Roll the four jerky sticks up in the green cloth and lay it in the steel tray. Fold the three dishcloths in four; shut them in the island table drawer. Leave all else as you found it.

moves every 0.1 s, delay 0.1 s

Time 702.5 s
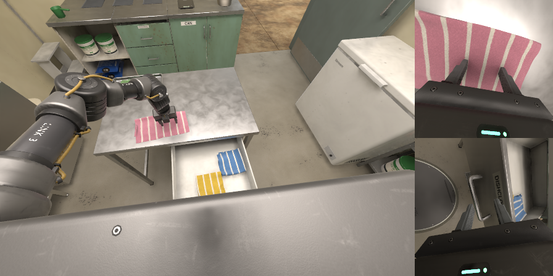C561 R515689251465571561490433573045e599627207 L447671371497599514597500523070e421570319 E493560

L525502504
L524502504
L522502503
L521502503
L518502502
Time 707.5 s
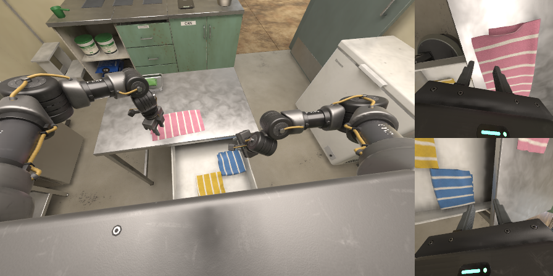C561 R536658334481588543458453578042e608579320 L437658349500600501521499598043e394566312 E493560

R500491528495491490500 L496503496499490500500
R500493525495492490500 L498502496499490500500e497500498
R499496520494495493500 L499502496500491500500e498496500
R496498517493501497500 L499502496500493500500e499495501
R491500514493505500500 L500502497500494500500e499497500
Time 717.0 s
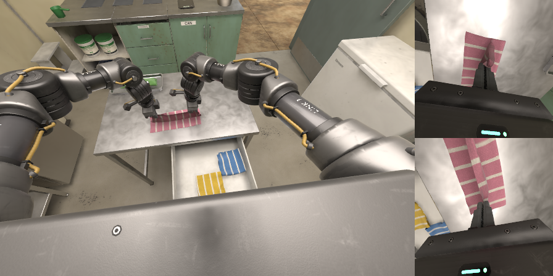C561 R477652378486597518485480597002e531566330 L430652371497598518482481597002e397562314 E493560

R496491517504501502500 L495492519504501501500
R497492517504501501500 L496492520504501501500
R497493517504501501500 L496493520504501501500
R496495517504501502500 L496494520504501501500
R496496516503501502500 L496495518504501500500
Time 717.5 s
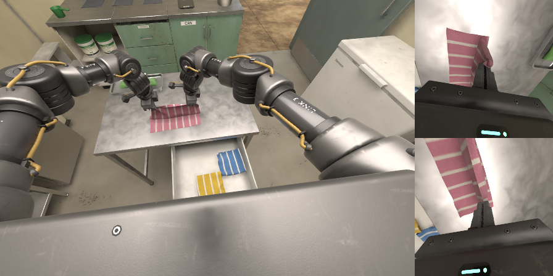C561 R475648387484596524487473596002e527564329 L428648381496597525485475596002e400560316 E493560

R498497511502501501500 L497497512
hold
R500500501501500500500
hold
hold
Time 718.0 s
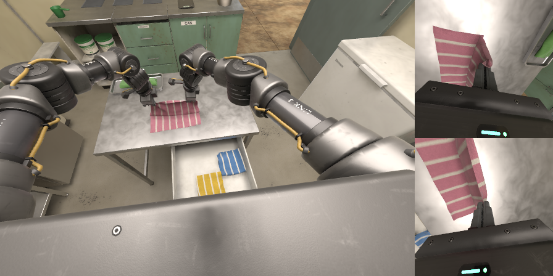C561 R474647391482595527488471595002e525564328 L427647385497596527486472595002e401560316 E493560

hold
hold
L500501499
hold
hold
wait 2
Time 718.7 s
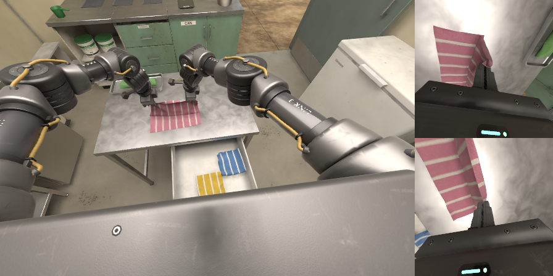C561 R474647391482595527488471595002e525564328 L427647384497596527486473595002e401560316 E493560

R499497506502500500500 L499497506502501501500e502495501
R497495513504500501500 L498495512505501502500
R496494516506500502500 L497494515506500502500
R496495517506499502500 L497495516507500501500
R496495517506499502500 L497494517507500501500
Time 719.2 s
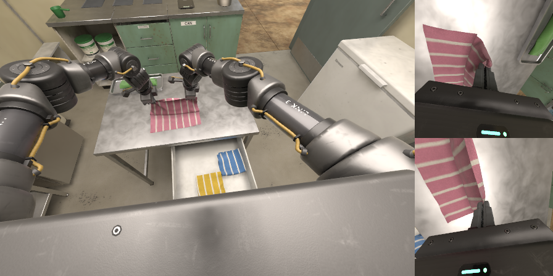C561 R473645397480592533488465593002e521564326 L426646390495594534487465593002e402559316 E493560

R496495517506500502500e487502494 L497494516506500501500
R496495517506500502500e486503492 L497494515506500501500
R496494516505500502500 L497494514506500501500
R497495510504500501500 L498496509505500501500
hold
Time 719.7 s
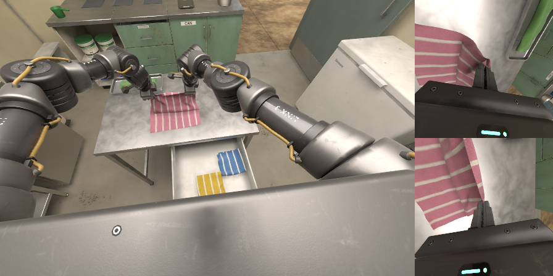C561 R471643404478589541489456589002e515566323 L425643397494590543487456589002e403559316 E493560

R500500501
hold
hold
hold
hold
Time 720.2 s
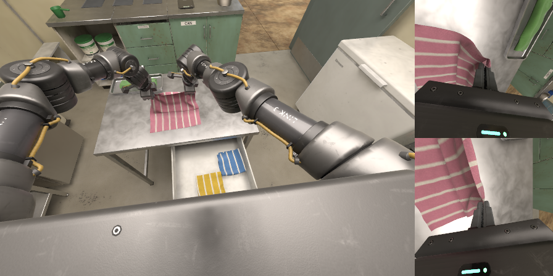C561 R471643404478588541489456589002e515566323 L425643397493590544487456589002e402559316 E493560

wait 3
R500497500501500500500e511495508 L501495500501500500500
R500491500502500500500e524492514 L500491500502500500500
R501486501503500501500 L500488501502500500500
R501485501503499501500 L501489501503500500500
R500488501504499501500 L501490501503500500500
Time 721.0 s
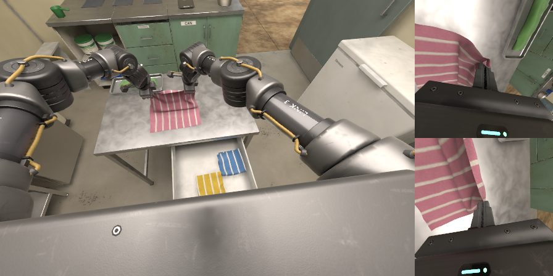C561 R471639404477587543489453588002e526563329 L425640397493589546487454588002e400557316 E493560

R499492501504500501500 L500493500503500500500
R499496500504500501500 L499495501503500500500
R500499501 L500499501503500501500
R500502502502499501500 L500501502503500501500
R500504504502499502500 L500504503
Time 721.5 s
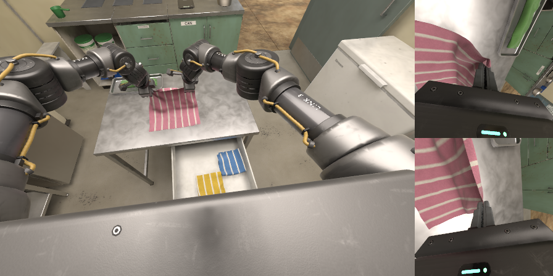C561 R471636405476584548489448585002e532562331 L425637398493586550488449585002e398557315 E493560

R500506505502499502500 L499505504503500500500
R500507505 L500508505503500500500
R499510506502499501500 L499510505503500500500
R499512507503500501500 L499512507503500501500
R499513507502500501500 L499512506
